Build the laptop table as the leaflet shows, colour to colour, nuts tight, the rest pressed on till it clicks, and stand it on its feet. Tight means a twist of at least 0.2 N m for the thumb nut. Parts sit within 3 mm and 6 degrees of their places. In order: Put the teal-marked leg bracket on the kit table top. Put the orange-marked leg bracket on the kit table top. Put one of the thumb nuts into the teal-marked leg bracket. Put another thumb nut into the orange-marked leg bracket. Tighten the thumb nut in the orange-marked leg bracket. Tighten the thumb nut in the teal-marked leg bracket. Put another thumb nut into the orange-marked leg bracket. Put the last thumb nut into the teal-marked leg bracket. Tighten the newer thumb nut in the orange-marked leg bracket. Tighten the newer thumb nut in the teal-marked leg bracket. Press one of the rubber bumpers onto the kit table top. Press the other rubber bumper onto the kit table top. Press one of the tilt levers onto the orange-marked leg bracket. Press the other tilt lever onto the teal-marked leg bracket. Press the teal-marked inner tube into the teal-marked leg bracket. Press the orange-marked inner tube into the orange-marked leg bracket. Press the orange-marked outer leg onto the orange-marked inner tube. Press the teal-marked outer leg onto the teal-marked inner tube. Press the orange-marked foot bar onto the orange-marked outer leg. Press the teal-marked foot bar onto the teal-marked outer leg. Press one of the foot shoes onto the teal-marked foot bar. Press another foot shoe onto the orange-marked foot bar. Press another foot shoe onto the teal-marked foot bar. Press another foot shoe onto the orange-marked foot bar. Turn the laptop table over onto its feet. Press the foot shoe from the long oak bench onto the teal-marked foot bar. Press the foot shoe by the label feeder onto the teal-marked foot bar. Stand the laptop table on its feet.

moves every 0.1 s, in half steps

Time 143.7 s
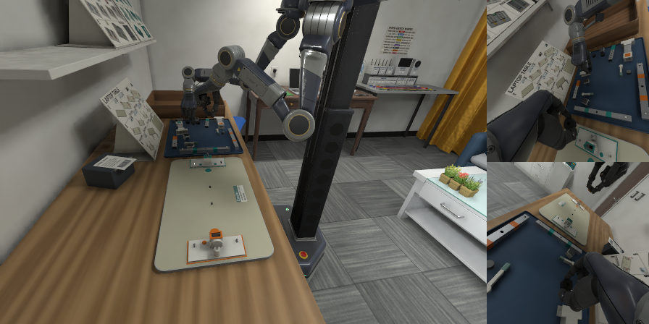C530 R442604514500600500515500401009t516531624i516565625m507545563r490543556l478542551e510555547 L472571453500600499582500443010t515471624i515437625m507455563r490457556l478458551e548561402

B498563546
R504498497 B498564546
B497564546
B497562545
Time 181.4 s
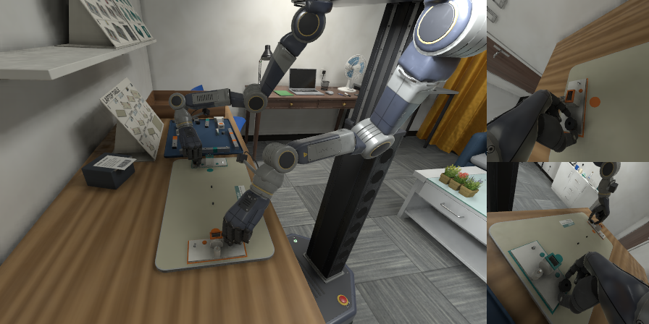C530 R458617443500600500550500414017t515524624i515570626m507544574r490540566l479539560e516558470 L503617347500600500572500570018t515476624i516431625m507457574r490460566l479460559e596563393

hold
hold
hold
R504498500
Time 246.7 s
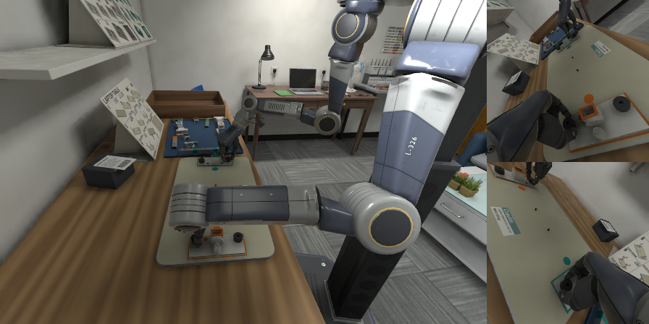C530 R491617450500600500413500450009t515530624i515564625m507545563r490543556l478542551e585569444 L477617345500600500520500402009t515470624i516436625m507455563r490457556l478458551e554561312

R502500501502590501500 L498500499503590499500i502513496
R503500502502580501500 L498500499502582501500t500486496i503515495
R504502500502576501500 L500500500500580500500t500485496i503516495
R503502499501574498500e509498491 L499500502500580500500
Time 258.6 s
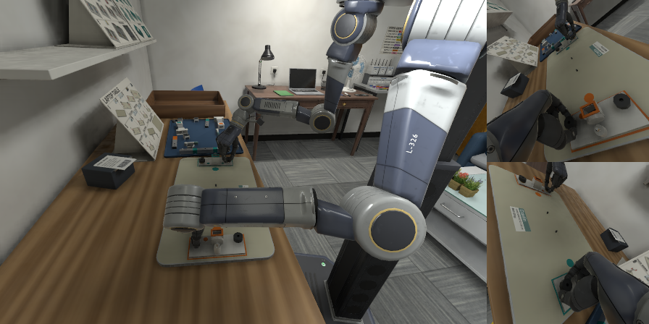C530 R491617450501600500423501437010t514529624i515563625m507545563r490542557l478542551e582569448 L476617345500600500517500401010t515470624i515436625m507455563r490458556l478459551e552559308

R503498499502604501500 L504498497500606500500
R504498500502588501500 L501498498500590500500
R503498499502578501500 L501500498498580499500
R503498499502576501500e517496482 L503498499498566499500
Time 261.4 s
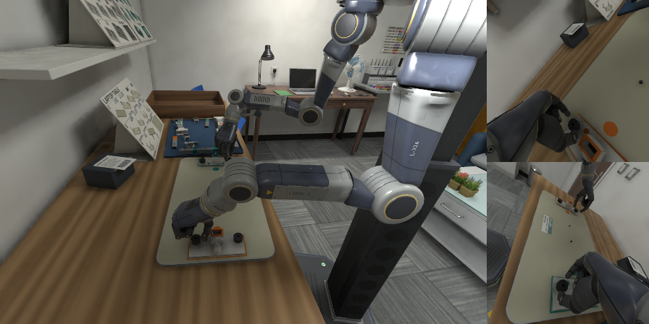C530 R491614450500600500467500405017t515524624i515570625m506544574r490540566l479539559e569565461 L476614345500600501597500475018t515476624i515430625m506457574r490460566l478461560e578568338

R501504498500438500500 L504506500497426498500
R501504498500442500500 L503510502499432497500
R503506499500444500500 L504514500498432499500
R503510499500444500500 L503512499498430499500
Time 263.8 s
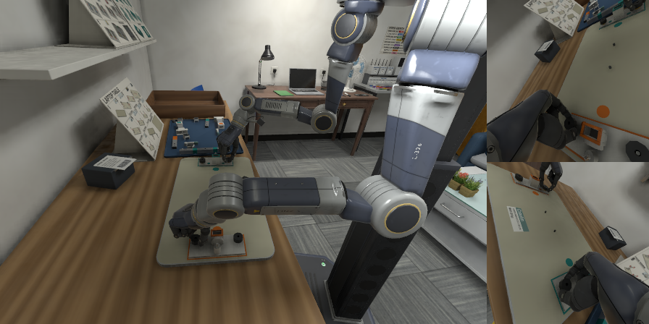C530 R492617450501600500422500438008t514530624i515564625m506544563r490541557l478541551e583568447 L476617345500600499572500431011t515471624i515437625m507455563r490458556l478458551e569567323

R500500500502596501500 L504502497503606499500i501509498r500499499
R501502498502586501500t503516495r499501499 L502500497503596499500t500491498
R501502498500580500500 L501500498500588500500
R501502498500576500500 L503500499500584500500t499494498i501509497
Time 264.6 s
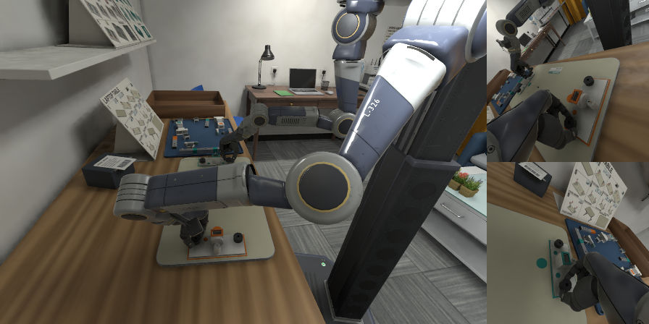C530 R491617450500600500412500548009t514530624i515564625m506545562r490543556l478542551e594568438 L476617345500600501440501420010t516471624i515436625m507456564r490457557l479459552e527545310

R502500501500514500500t501501500i500499500 L501498498498546499500t500499500i500501500m500499499r500500499l500499499
Rt501499500i500502500 Lt500502500i500499500
R503500499501500498500t501498500i500503500 Lt499503500i500498500
Rt501497500i500504500 Lt499504500i500497500
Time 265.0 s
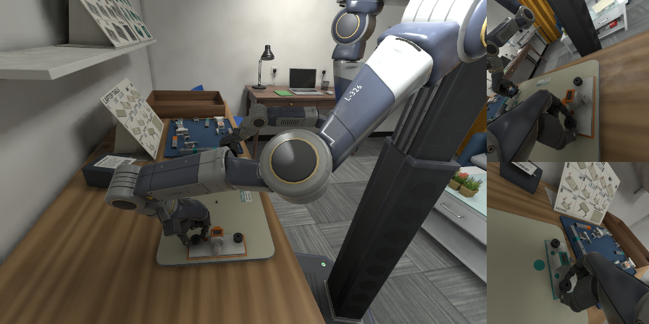C530 R491617450500600500416500554012t514528624i515566625m506545562r490543556l478542551e593568439 L476617345500600500425501434014t516472624i515433626m507455563r490457556l478458551e522542314

Lt500504500i500497500
Rt500497500i500501500m500499504r500498502l500499501
R502500501i500501500m500498507r500498506l500500503 Lt500501500m500501503r500501502l500501501
R502498501500486500500t501498500m500499508r500500505l500499504 L503496502500486500500m500502507r500501504l501502505
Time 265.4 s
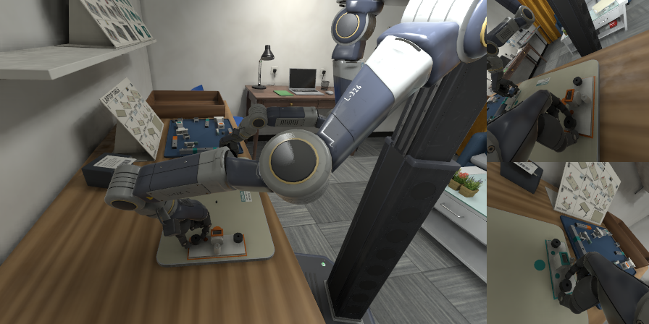C530 R491617450500600500416500554016t514525624i515569625m506544566r490541558l478541552e593568439 L476617345501600500425500434018t516476624i515430626m507455564r490458556l478458551e522542314

R503494499498456499500m500500506r500500503l501498506 L503494502500456500500m500502508l500502504e535518469
R504490500500432500500m500500502r500500502 L503492499500434500500m500500506r500501506l500500504
R503488502500426500500m500500502r500500502 L503488499500426500500m500500502l500501504
R500488500500424500500i500501501m500500502r500500502l500500502 L502488501501424503500m499500502r500501505l501501504
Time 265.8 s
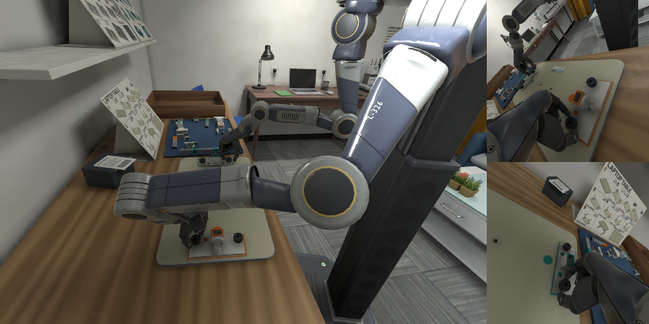C530 R492616450501600500401501513017t515524624i515569625m506543572r490541563l478539558e594568437 L476616345501600500461500408018t516476624i515430626m507457572r490459563l478460557e534549307

R499490502499422502500r500500502 L502490501499424502500m499500502r500500502e583542487
R499494502499416502500r500500502 L502492501500418500500r500500502e587544500
R502496501500402500500m500500501 L503496502500402500500e604552528
R502498501500388500500r500499501l501500500e427496583 L503498504500390500500
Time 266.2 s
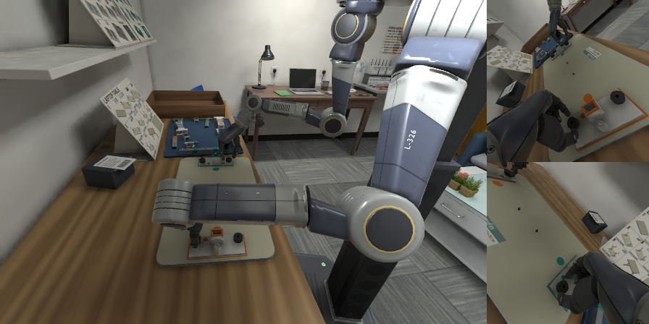C530 R491614450500600501414501448017t515524624i515570626m507543573r490541565l478539559e585569444 L476614345500600500526500404018t516476624i515430626m506457573r491460566l479461559e555559308

R503500502498384499500 L503498504500386500500
R504500505499388497500 L501498503500388500500
R503500502498394499500 L501498503500396500500
R504500500498402499500 L502502501498402499500
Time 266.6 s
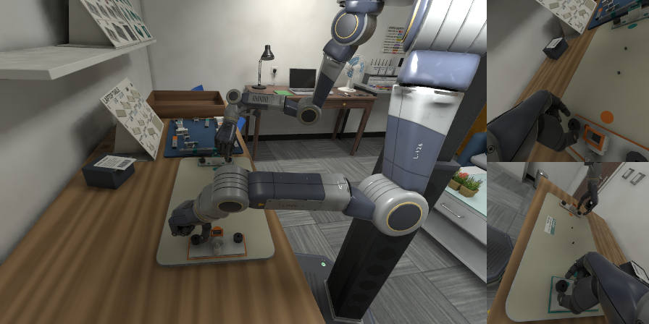C530 R491614450499600501473500404017t515524624i515570626m507543574r490540566l479539559e567564463 L476614345500600501586501448018t516476624i515430626m506457573r491460566l479461559e575568331

R503502499501414498500 L503504499498414499500
R503502499501424498500 L503506499497426501500
R503504499500428500500 L504508500497430498500
R501506498500430500500 L506510501499432497500
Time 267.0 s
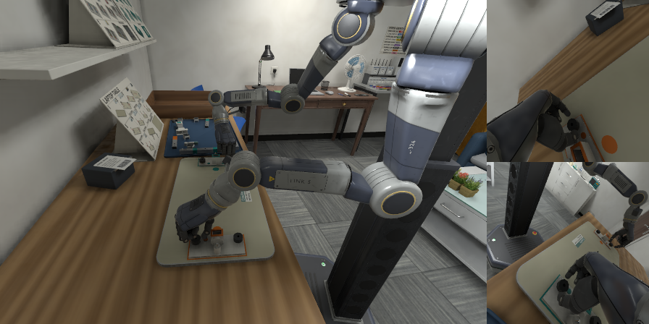C530 R491615450500600500544500410017t515524624i515570626m507543574r490540566l479539559e551555470 L476615345500600501599500517018t516476624i515430626m506457573r491460566l479461559e580568339

R501508498500432500500 L504512500498432499500
R502508501500432500500 L503512499498430499500
R502506501500442500500 L501510498500440500500t500502501
R503502499500470500500 L501502498499468502500
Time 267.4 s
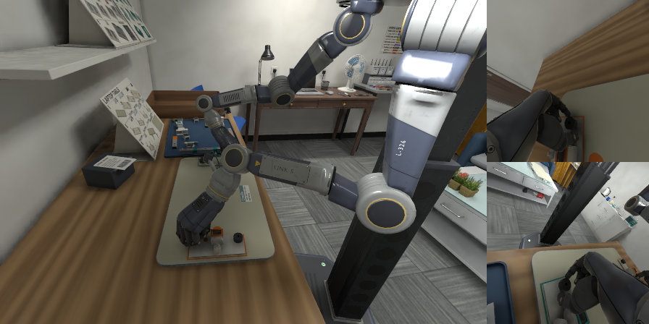C530 R491617450500600500579500438017t515524624i515570626m507543574r490540566l479539559e540549468 L476617345500600500581500558017t515475624i515430626m506457573r491460566l479461559e569568328

R503500499 Lt500501500
hold
hold
hold
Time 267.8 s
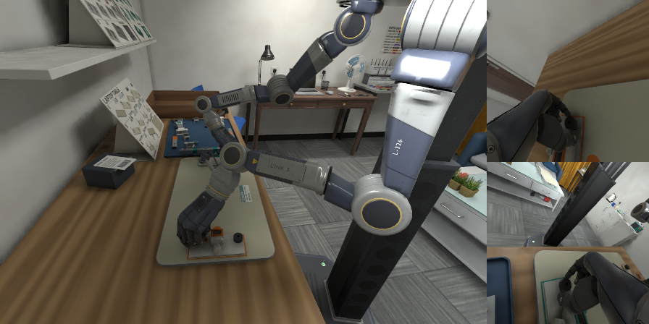C530 R491617450500600500583500445017t515524624i515570626m507543574r490540566l479539559e539549468 L476617345500600500576500565019t515477624i515430626m506457573r491460566l479461559e568568328

hold
hold
R505500498 L500500500
Rt500504500i500494499 Lt500496500i500505500
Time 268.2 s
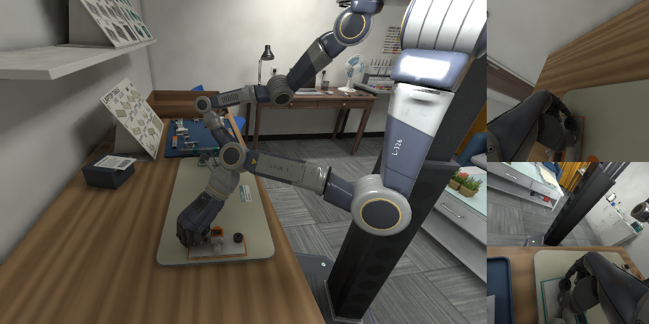C530 R491617450500600500583500445017t515524624i515570626m507543574r490540566l479539559e540549468 L476617345500600500576500565019t515477624i515430626m506457573r491460566l479461559e568568327

R505500498 L501500498t500495500i500506500
Rt500504500i500495500 Lt500495500i500506500
Rt500501500i500499500 Lt500499499i500503499
Rt500504499i500497499 Lt500495498i501506498r500500499
Rt500510497i501491497m500500498r500501498l500500498 Lt500491497i501509497m500500497r500500497l500500497
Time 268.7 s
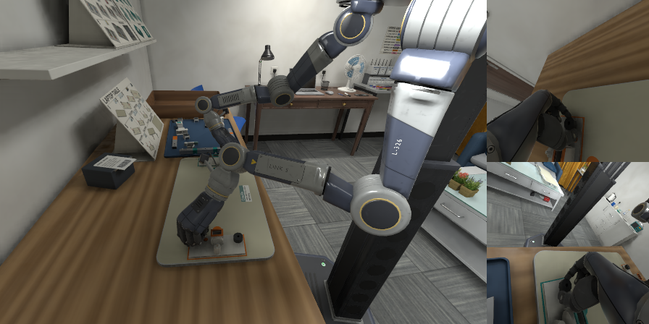C530 R492617450500600500583500444011t515527624i515564625m507543574r490540565l479539559e540549468 L476617345500600500576500565011t516473624i516436625m506457574r491460566l479461559e568567327

Rt501516495i502485495m500500497r500500497 Lt500491498l501500497
Rm500500497r500500497l501500497 Lm500500497r499500497
R503498499502506501500t501516496m500500497r500500497 L503498499500506500500t500491498m500500497r499500497l501499498
R503498499502534501500m500500497r500500497l501501498 L503498499501532498500i501508498m500500497l500500498
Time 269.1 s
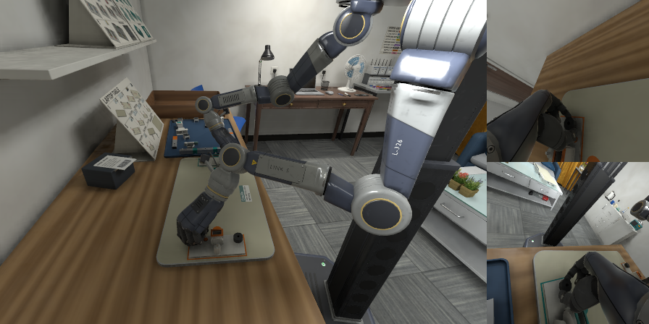C530 R492617450500600501580501440009t515529624i515562625m507543570r490540562l479539556e540549468 L476617345500600500580500560011t515472624i515437625m506457569r490460562l479460555e568568328

R503498499500564500500t502516496m500500497r500500497l500500498e540522515 L504500500501558498500m500500497r500500497l500500498
R503498499500576500500m500500497l500500498 L504498500502570501500t500490498i501509498m500500497l500500498
R503498499500578500500m500500497r500501497l500500498 L503498499501572503500t501489497i502511497m500500497r500499497l500499498
R503498499499578502500 L503500499499570502500t500488497i502513496m500500497l500499498
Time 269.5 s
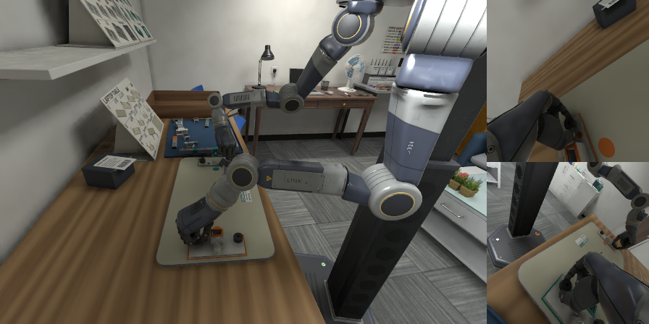C530 R492617450500600501541500409009t514529624i515563625m507543566r490540559l479540554e552556470 L476617345501600500598499519010t516471624i515436625m506456566r490460559l479460553e579569338

R503498499499578502500m500500497r500501498l500501498 L501498498499572502500t500486496i502515495r500499498
R503498499500584500500 L501498498502578501500t501485496i503516495m500499498r500499498l500499499
R504498497502590501500 L502498497502582501500i503515495l500499499
R504500497502598501500t504515496m500501499r500501499l500501499 L502500497500590500500m500499499r500499499l500499499
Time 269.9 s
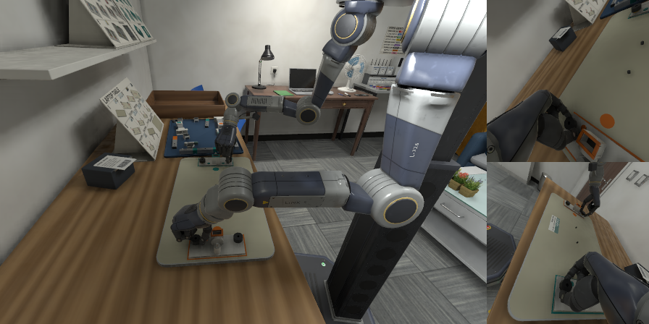C530 R492617450500600500468500405009t514529624i515563625m507543564r490541557l478541552e569565462 L476617345500600500589500454010t516471624i516437625m506456563r490458557l478459551e576569333

R503500499500608500500 L504500497500600500500e431478389
R503498499500614500500 L504500497500606500500
R503500499503614499500m500501500r499502499 L502500497501606498500
R503500499503604499500 L502500497501596498500
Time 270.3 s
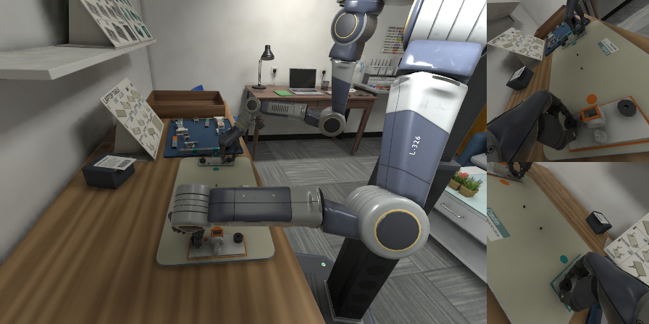C530 R492617450501600500407501463009t515530624i515563625m507545563r490543556l478542551e587568443 L476617345500600500529500404010t516471624i516437625m506455563r490458556l478458551e558561311

R503498499502588501500 L502498497502582501500
R503498499502580501500 L501498498500574500500
R504498497502576501500e520496477 L501498498500558500500
R504500497502574501500 L501498498500536500500
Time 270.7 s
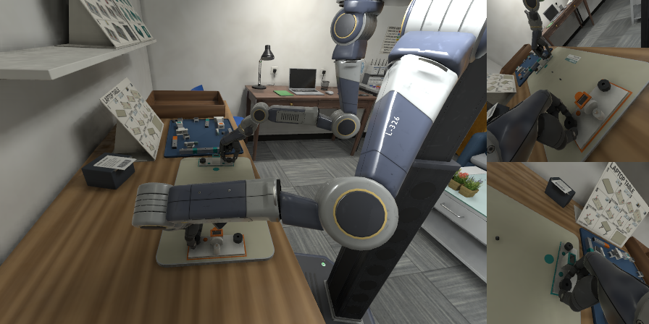C530 R492617450501600499403501524009t515530624i515564625m507545563r489543556l478542551e595567435 L476617345500600501481501402010t517471624i516436625m506455563r490458556l478458551e541553306

R502500497503574499500 L502498497498524499500
R501498498503556499500t501507498i501492498 L504498497498516499500t500493498i501508498
R502498501502526501500t501500500i500499500 Lt501500500i500501500
R502498501t500499500i500502500 Lt500502500i500499500
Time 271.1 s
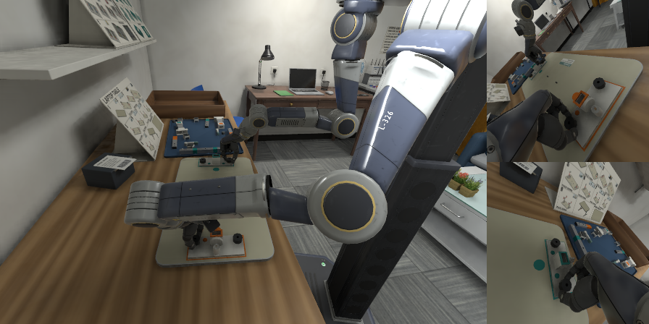C530 R492617450500600499416500554011t515528624i515564625m507545563r489543556l478542551e593568438 L476617345500600501472500404012t517472624i516435625m506455563r490458556l478458551e537551306

Rt500498500i500503500 Lt500503500i500498500
Rt500497500i500504500 Lt500503500i500497500
hold
Ri500501500m500499502r500499502l500499501 L502500501500502500500m500500501
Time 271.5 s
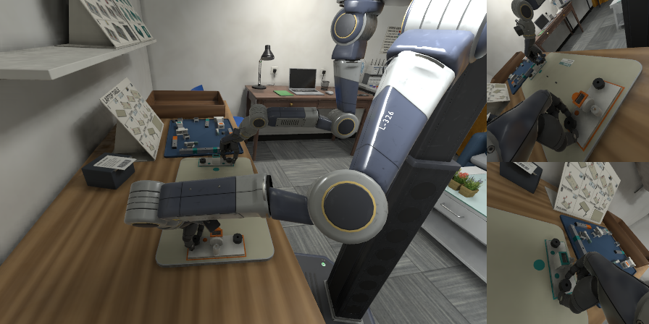C530 R492617450500600500416500554016t515525624i515568625m507545563r489543556l478542551e593568438 L476617345500600500472500404016t516475624i516432626m506455563r490458556l478458551e537551306

Rt500499500i500501500m500499506r500498504l501498503 Li500499500m500501505r500501504l500501501
R503498499500482500500t500499500r501496505l501498505 L502496501500482500500t499501500i499499500m500500506l501502505
R503494499500452500500m499500506r500499506l500500504 L502492501500452500500i499499500m500500506r500501507l500501504
R503488502500432500500i500501500m499500502r500500504l500500503 L504490500500434500500m500500503r500501505l500501503e571534496
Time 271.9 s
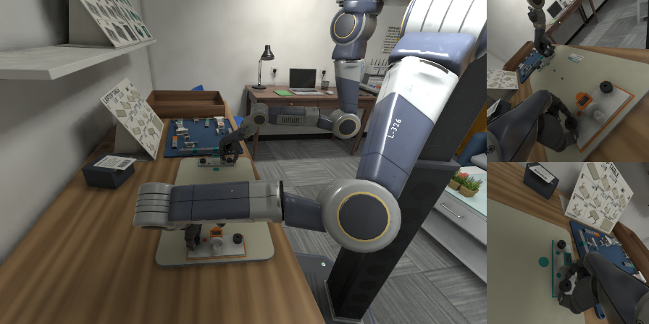C530 R492617450501600500405501532017t515524624i515569625m506544570r490540562l478540556e595567436 L476617345500600500495500400018t516476624i515431626m506456569r490459562l478460555e543554306

R503486502500426500500m500500502r500501503 L504488500500426500500m500500502r500501505l501502503
R500488500500422500500m500500502r500500502l500500502 L502488501500424500500m500500502r500500502l501501503
R499490502500418500500r500500502 L499490502500422500500m500500502r500500501
R499494502499408502500m500500502l501500501 L501494503498412499500m500500502l500500501
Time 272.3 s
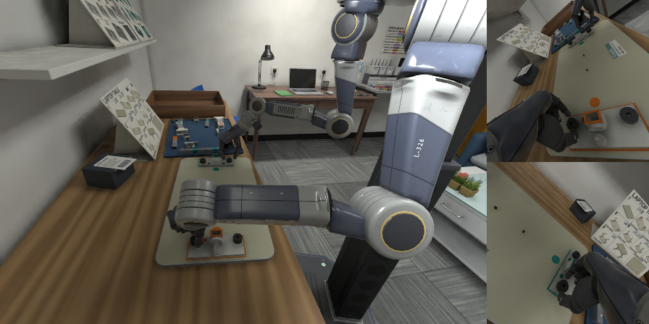C530 R492614450501600501402501480017t515524624i515569625m506544572r490541565l478540558e591568439 L476615345500600501545501411018t516476624i515431626m506456571r490460565l479461558e560562312

R502498501500396500500m500500502 L501496503498398499500m500500502l500500501
R503498502498396499500l501499501 L501496503499396502500m500500502l500500501
R503500502498400499500 L501498503497404501500m500500502
R503502502498408499500m500500501 L502500501498412499500
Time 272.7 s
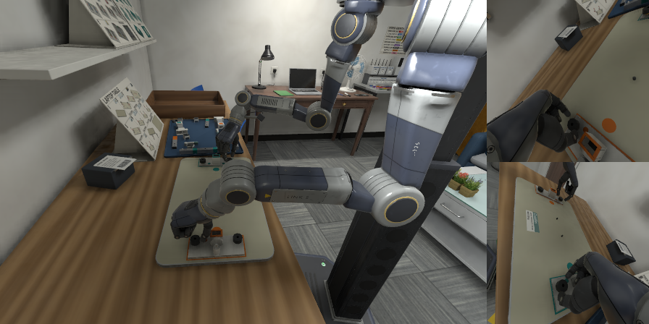C530 R492614450499600501452500413017t515524624i515570625m506543574r490541565l479539559e577567454 L476614345500600501597500476018t516476624i515431626m506456574r490460566l479461559e576568334

R503502499498418499500e433474571 L503504499500420500500
R503504499501424498500r500500501 L504506500498426499500
R503506502501428498500 L503508502498430499500
R503508499500428500500 L503512499498430499500
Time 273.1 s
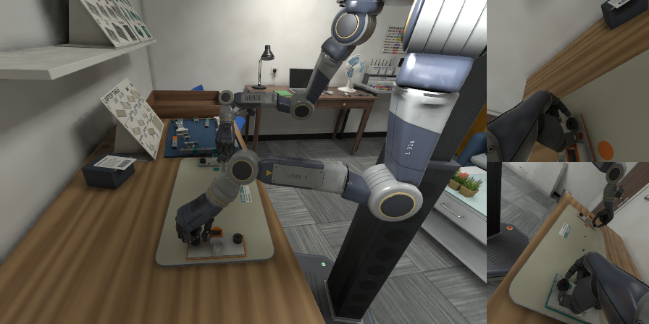C530 R492615450500600501508501400017t515524624i515570625m506543574r490541566l479539559e563561467 L476615345500600501595500532017t515475624i515431626m506456574r490460566l479461559e579568338

R503510499500428500500 L503514499498428499500
R501508498500436500500t500505500i500496500 L503512499500436500500t500497501i500505500
R500504500500464500500 L501504498499462502500
R503500499500490500500i500496500 Lt500496500i500505500
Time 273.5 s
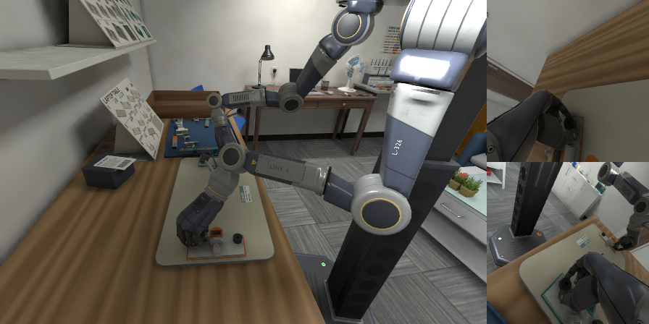C530 R491617450500600500544501410012t515528624i515567625m506543574r490541566l479539559e551555470 L475617345500600500577500564013t515473625i515434626m506456574r490460566l479461559e568568328

R504498500t500503500i500496500 Lt500496499i500504499
R504498500500500500500t500503499i500497499r500500499 Lt500491497i501509497m500500498r500500499l500499499
Rt501510497i501491497m500500497r500500497l500500498 Lt501487496i502515495m500500497r500500497l501500497
Rt502515495i502485495 Lt501486496i503517495m500500497l501499497
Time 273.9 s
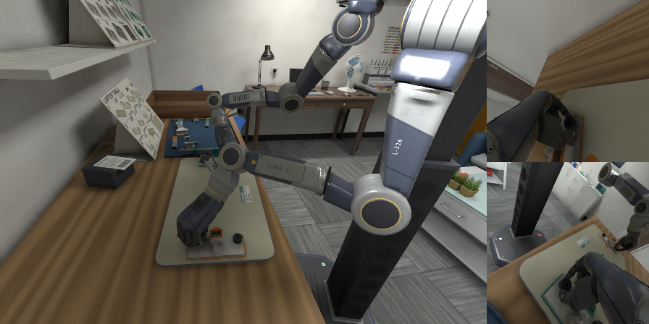C530 R492617450500600500545500410009t515530624i515565625m507543573r490541564l479539558e551555470 L476617345500600500576500565009t516470624i515436625m506456572r490460564l479461557e568568328

R502498501t502515496m500500497r500500497l501500497 Lt501485496m500500497r500500497
R502498501500508500500i502485496m500500497r500500497 L503498499500506500500i502517495m500500497r500500497l500500498
R503498499500534500500m500500497r500500497l501501497 L503500502501534498500m500500497l500500498
R503500499500560500500m500500497r500500497 L503500502503560499500t501486496i502515495m500500497r500500497l500500498
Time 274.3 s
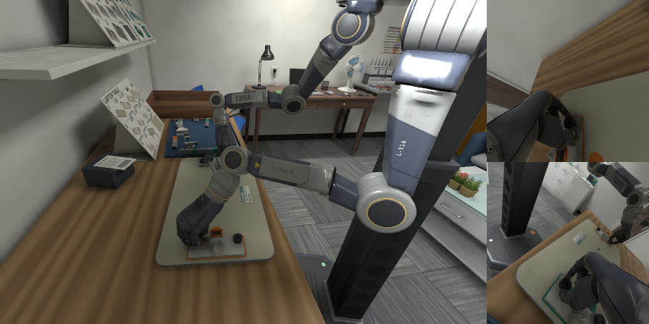C530 R492617450500600500528500404008t515531624i515564625m507544569r490540561l479540555e554557470 L476617345501600500587499550009t516470624i515436625m506456568r490460560l479460554e571568330

R503500499500570500500t502515495m500500497r500500497l500500498 L503500502502570501500t501489497i502512496m500500497l500499498
R503500499502570501500m500500497l500500498 L503500502499572502500t500491498i502511497m500500497r500499497l500499498
R502500501502570501500m500500497r500501497l500500498 L502500501499572502500t500492498i502511497m500500497l500499498
R500500500499570502500 L502500501502572501500m500500497
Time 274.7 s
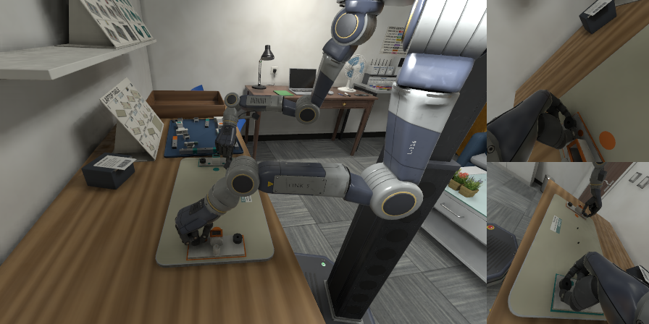C530 R492617450500600500473500404008t514531624i515565625m507544565r490541558l479540552e568564463 L476617345501600500600499498009t515470624i515436625m507456564r491459557l479459552e579568339

R501500498500576500500m500501498l500501499 L503500499502576501500m500499498r499499499l500499499
R501500498502584501500 L503500499502586501500
R501500498502590501500m500501498r499501499l500501499 L502500501500592500500
R501500498500598500500 L502500501500598500500i501510497r500499499e431480393
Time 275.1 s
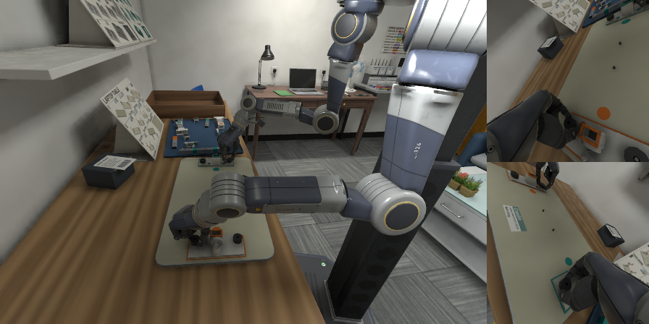C530 R492617450501600500419501441009t514530624i515564625m507545563r490542556l478541551e582568448 L476617345500600499577499436010t515471624i515436625m507455563r490458557l478458551e572568328

R500500500500602500500 L502500501502602501500
R500500500502592501500 L503500499503594499500
R500500500502580501500 L502500501503582499500t501490497i502511497r500499499
R502500501500576500500e521496475 L502500501502574501500t501489497i502512497
